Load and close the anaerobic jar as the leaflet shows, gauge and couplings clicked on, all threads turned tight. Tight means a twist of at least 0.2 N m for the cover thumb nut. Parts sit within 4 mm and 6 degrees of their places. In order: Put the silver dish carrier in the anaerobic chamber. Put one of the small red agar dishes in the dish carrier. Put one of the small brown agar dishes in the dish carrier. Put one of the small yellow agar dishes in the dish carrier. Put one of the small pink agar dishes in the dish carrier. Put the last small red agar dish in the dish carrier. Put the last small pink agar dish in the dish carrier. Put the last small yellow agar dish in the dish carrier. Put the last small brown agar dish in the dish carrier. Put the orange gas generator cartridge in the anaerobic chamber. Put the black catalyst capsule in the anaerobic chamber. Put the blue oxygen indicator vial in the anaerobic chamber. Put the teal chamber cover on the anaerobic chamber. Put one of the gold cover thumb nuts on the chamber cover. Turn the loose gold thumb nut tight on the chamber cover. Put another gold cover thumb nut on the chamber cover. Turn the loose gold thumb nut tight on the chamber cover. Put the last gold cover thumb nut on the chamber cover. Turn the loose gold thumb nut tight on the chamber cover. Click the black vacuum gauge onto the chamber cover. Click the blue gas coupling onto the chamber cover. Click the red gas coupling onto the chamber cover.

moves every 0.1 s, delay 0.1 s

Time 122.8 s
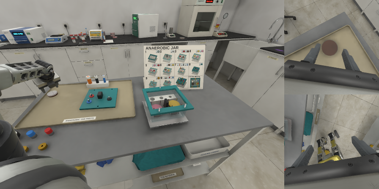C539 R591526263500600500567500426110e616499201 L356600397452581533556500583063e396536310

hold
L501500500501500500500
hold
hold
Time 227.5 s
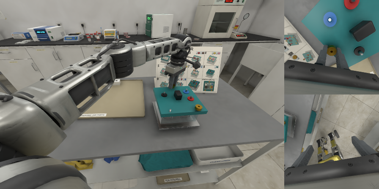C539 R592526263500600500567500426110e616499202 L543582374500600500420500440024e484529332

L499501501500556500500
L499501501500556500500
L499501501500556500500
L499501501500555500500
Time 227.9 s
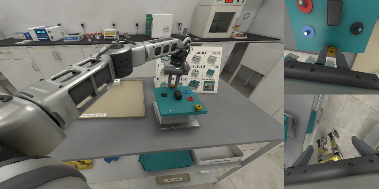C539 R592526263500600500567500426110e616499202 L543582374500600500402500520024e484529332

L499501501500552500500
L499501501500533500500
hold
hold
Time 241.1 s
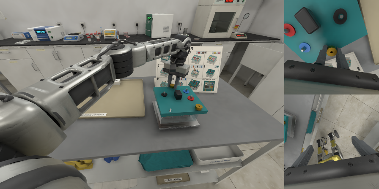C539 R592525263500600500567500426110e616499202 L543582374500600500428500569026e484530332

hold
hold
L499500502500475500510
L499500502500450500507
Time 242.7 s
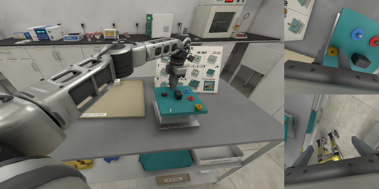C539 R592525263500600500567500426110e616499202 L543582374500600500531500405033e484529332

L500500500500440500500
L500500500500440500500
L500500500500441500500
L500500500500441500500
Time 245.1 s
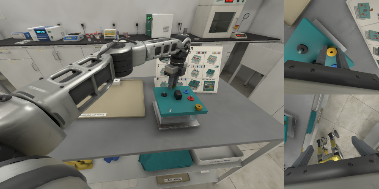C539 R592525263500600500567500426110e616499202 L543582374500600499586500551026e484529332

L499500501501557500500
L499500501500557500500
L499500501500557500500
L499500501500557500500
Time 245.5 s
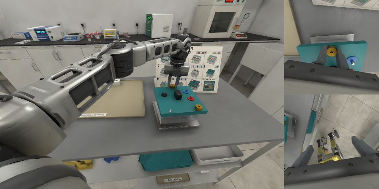C539 R592525263500600500567500426110e616499202 L543582374500600499598500479026e485529331

L499500501500556500500
L499500501500556500500
L499500501500557500500
L499500502500557500500
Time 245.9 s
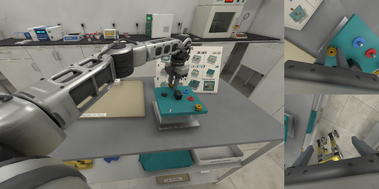C539 R592525263500600500567500426110e616499202 L543582374500600500539500408026e485529331

L499500502500557500500
L499500502500556500500
L499500502500556500500
L499500502500557500500
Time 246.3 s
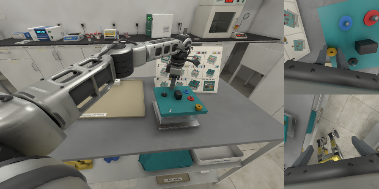C539 R592525263500600500567500426110e616499202 L543582374500600500467500406026e485529332

L499500502500558500500
L500500501500554500500
L500500500500534500500
L500500500500513500500
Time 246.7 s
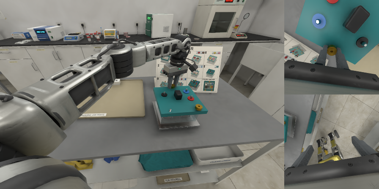C539 R592525263500600500567500426110e616499202 L543582374500600500406500466024e484529332

hold
L500500499500503500500
hold
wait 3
L500500499500502500518
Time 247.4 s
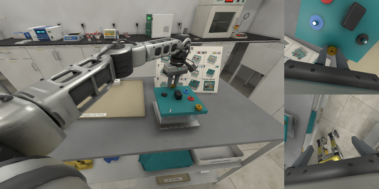C539 R592525263500600500567500426110e616499202 L543582374500600501405500469024e484529332

hold
hold
hold
hold
hold
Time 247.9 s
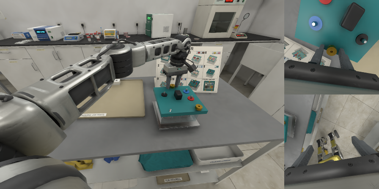C539 R592525263500600500567500426110e616499202 L543582374500600501404500471042e484529332

L499489500
L495480499500499500500
L482480494500495500500
L466487488500491500500
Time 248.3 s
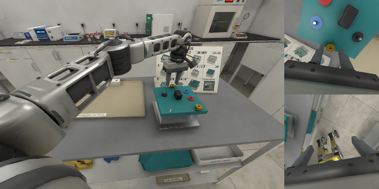C539 R592525263500600500567500426110e616499202 L541577374500600501405500470042e483527332

L452493483499488500500
L445498480499486500500
L442502479500484500500
L440504478500482500500
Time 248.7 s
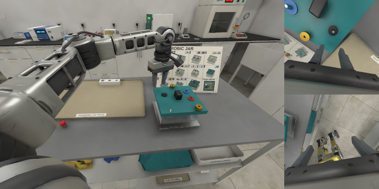C539 R592525263500600500567500426110e616499202 L520575366500600501412500453042e458526338

L439506479499480500500
L439507479499480500500e438504483
L440508480499479500500e442502478
L439509481499479500500
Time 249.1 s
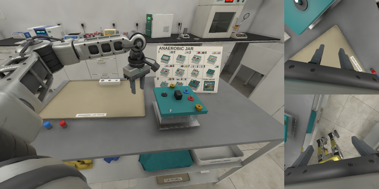C539 R592525263500600500567500426110e616499202 L494577358500600501429501429042e429527333

L438509482499478500500
L438510483499478500500
L439510484499478500500
L439510484499477501500
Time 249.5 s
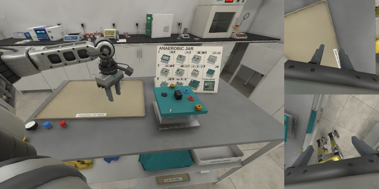C539 R592525263500600500567500426110e616499202 L467581350501600501456501410042e405530320

L439510484500477501500
L440511483500478500500
L441511481500478500500
L441510479499478501500e479507444
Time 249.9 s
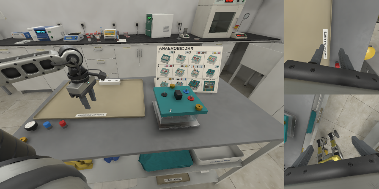C539 R592525263500600500567500426110e616499202 L441586343501600501489501401042e388533298

L442511476499479501500
L443512474500479500500
L444512473500480500500
L445512473500481500500e499505448
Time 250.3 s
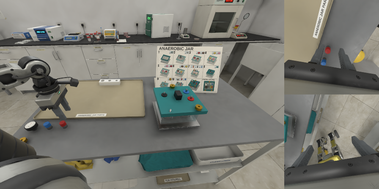C539 R592526263500600500567500426110e616499202 L415591333501600501521500402042e380536273

L444513473500481500500e503505454
L444514474500482500500e505503460
L444515475499484501500e505500468
Re499499499 L447516478499486501500e505502476
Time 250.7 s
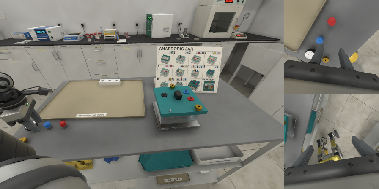C539 R592526263500600500567500426110e616499202 L391597322501600501547500412042e381537252

L457514483500489501500e504503485
L470513489500492500500e503504490
L485508494500496500500e501503498
L495503499
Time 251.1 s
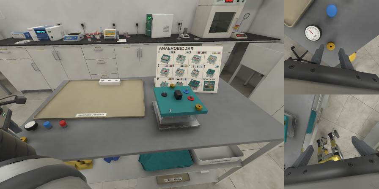C539 R592525263500600500567500426110e616499202 L374603315501600500560500420042e383539244

hold
hold
L501510500
L502519501499500501500
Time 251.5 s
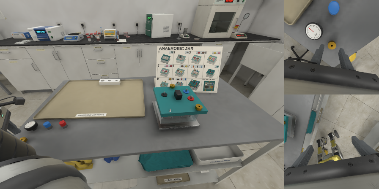C539 R592525263500600500567500426110e616499202 L374603315500600500560500420042e383539244

L501520501
L500515500
L500508500
hold
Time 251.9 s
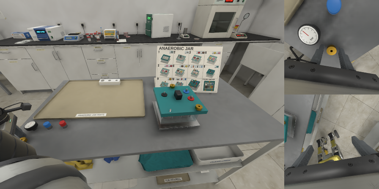C539 R592525263500600500567500426110e616499202 L374611315500600499560500420042e382540245

L500500500
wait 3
L500500500500500500480
hold
hold
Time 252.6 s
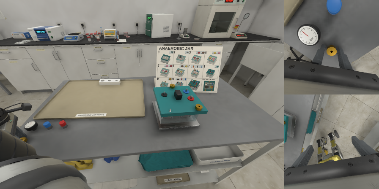C539 R592525263500600500567500426110e616499202 L374611315500600499560500420025e382540246

hold
L500500500500500500495
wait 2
L505492500500498500504e501502497
L513483502500495500500
L529478504500491500500
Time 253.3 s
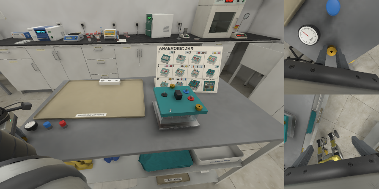C539 R592525263500600500567500426110e616499201 L376609315500600500562500421025e382540245

L544478506500487500500
L552478510500484500500e497498510
L555479513500482500500e496504521
L555480517500480499500
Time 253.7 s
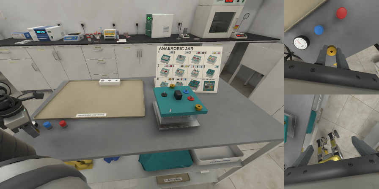C539 R592526263500600500567500426110e616499202 L395599319499600500576501435025e382538247

L554481521500479499500
L553483525500478499500
L552484527500477500500e500498556
L553485526500476500500e505497559
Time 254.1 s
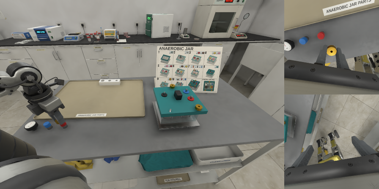C539 R592526263500600500567500426110e616499201 L418591328500600500593500462025e380538264

L555486523500476500500e510495559
L556487519500475500500e516493559
L558488514500475499500
L559489508501475499500
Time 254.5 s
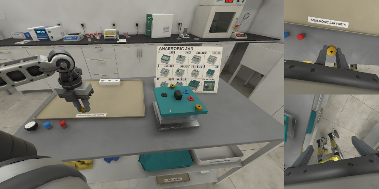C539 R592526263500600500567500426110e616499201 L442585337499600499600501497025e385536290

L560488502501475500500
L560488496500475500500
L559488492500475499500
L558488488500475499500e542484539
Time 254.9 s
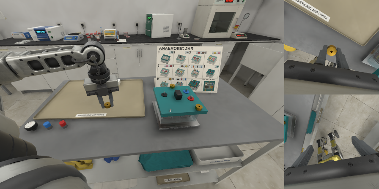C539 R592525263500600500567500426110e616499201 L469580337499600500594501534025e398531313

L558487486500476500500e547484537
L558486488500477500500e552484533
L559487490500478499500
L559487495500479499500
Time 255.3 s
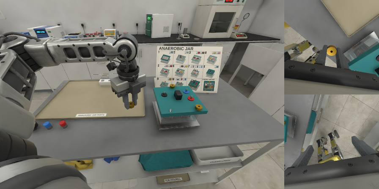C539 R592526263500600500567500426110e616499201 L494575331499600500577501564025e419524329

L559488499500480500500
L559490502500482500500
L556492504500484499500
L544496504501488499500
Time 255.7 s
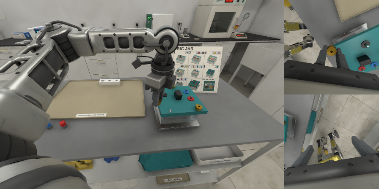C539 R592526263500600500567500426110e616499201 L516570330499600499558501581025e445519336

L530500503501492499500
L515502502
hold
L500500501500500500500
